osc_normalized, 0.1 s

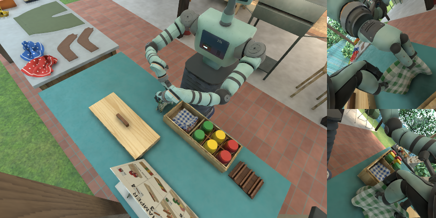R 479 -17 896, 0 0 -100, 2 100 0, 0, tips 12 34 103, 17 46 104, 4 46 104. L 558 -16 894, -1 0 -100, 2 100 0, 1, tips 13 -35 103, 18 -47 104, 3 -49 104. Base. Camera 984 332 1646, -44 -33 -83, -68 73 7

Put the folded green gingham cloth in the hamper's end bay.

[0.000, 0.002, 0.000, 0.000, 0.000, 0.000, 1.00, 0.000, 0.000, 0.000, 0.000, 0.000, 0.000, 0.000, 0.000, 0.000, 0.000, 0.002, 0.000, 0.000, 0.000, 0.000, 1.00, 0.000, 0.000, 0.000, 0.000, 0.000, 0.000, 0.000, 0.000, 0.000, -0.022, 0.120, 0.000]
